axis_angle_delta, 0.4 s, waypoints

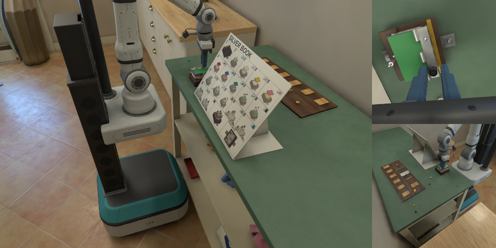R 393 26 927, 1 0 -100, 15 99 0, 19. Base. Camera -38 -1033 1506, 23 73 -64, 95 -31 -1

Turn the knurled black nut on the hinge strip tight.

position: 0.1 0.0 0.0; rotation: -0.09 -0.04 -1.00 0.4; gripper: 0.0
